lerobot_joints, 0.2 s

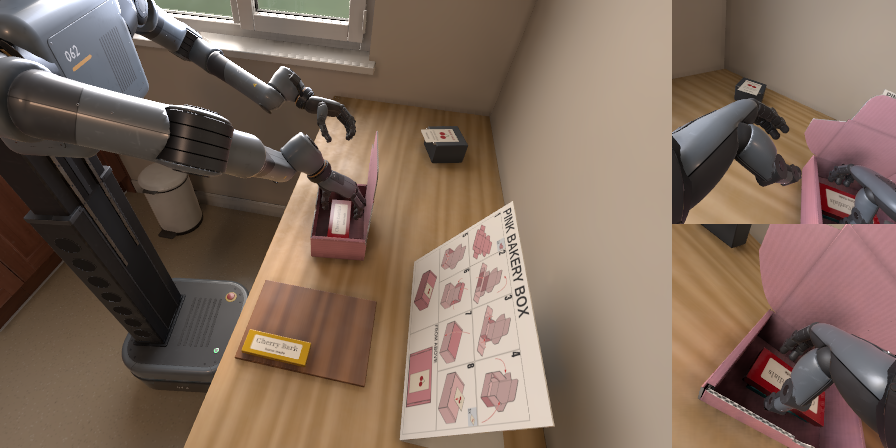R joints 81 20 -115 82 38 -53 114, 596 54 903, 0 0 -100, 100 -3 0, 70, tips 17 3 124, 28 90 125, 6 90 125, -16 90 121. L joints -2 57 -28 111 14 -20 105, 580 231 1021, 36 -74 -57, -89 -45 1, 55, tips 16 -11 124, 27 -83 125, 6 -83 125, -16 -83 121. Torso joints 798. Base. Camera 587 -649 1605, 0 67 -74, 100 4 3
{"right_j1.pos": 80.6, "right_j2.pos": 20.2, "right_j3.pos": -114.6, "right_j4.pos": 81.6, "right_j5.pos": 38.3, "right_j6.pos": -52.6, "right_j7.pos": 114.2, "right_grip.pos": 73, "right_thumb_x.pos": 16.8, "right_thumb_y.pos": 3.4, "right_thumb_z.pos": 123.8, "right_index_x.pos": 27.5, "right_index_y.pos": 90.0, "right_index_z.pos": 124.8, "right_middle_x.pos": 5.6, "right_middle_y.pos": 90.0, "right_middle_z.pos": 124.8, "right_ring_x.pos": -16.5, "right_ring_y.pos": 90.1, "right_ring_z.pos": 121.2, "left_j1.pos": -1.8, "left_j2.pos": 56.9, "left_j3.pos": -28.0, "left_j4.pos": 111.4, "left_j5.pos": 14.4, "left_j6.pos": -19.8, "left_j7.pos": 104.8, "left_grip.pos": 58, "left_thumb_x.pos": 16.4, "left_thumb_y.pos": -11.1, "left_thumb_z.pos": 123.7, "left_index_x.pos": 26.8, "left_index_y.pos": -82.6, "left_index_z.pos": 125.0, "left_middle_x.pos": 5.6, "left_middle_y.pos": -83.1, "left_middle_z.pos": 124.8, "left_ring_x.pos": -15.8, "left_ring_y.pos": -83.2, "left_ring_z.pos": 121.1, "t1.pos": 798.5, "forward.pos": 0.0, "left.pos": 0.0, "turn_left.pos": 0.0}

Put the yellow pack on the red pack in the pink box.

{"right_j1.pos": 85.5, "right_j2.pos": 25.3, "right_j3.pos": -113.1, "right_j4.pos": 89.8, "right_j5.pos": 41.3, "right_j6.pos": -55.1, "right_j7.pos": 113.1, "right_grip.pos": 75, "right_thumb_x.pos": 16.8, "right_thumb_y.pos": 2.3, "right_thumb_z.pos": 123.8, "right_index_x.pos": 27.2, "right_index_y.pos": 90.1, "right_index_z.pos": 124.8, "right_middle_x.pos": 5.6, "right_middle_y.pos": 90.9, "right_middle_z.pos": 124.7, "right_ring_x.pos": -16.4, "right_ring_y.pos": 91.1, "right_ring_z.pos": 121.2, "left_j1.pos": -1.8, "left_j2.pos": 56.7, "left_j3.pos": -28.0, "left_j4.pos": 111.3, "left_j5.pos": 14.3, "left_j6.pos": -19.7, "left_j7.pos": 104.8, "left_grip.pos": 57, "left_thumb_x.pos": 16.5, "left_thumb_y.pos": -10.9, "left_thumb_z.pos": 123.7, "left_index_x.pos": 27.0, "left_index_y.pos": -82.4, "left_index_z.pos": 125.0, "left_middle_x.pos": 5.6, "left_middle_y.pos": -83.4, "left_middle_z.pos": 124.5, "left_ring_x.pos": -16.1, "left_ring_y.pos": -83.3, "left_ring_z.pos": 121.1, "t1.pos": 799.2, "forward.pos": 0.0, "left.pos": 0.0, "turn_left.pos": 0.0}
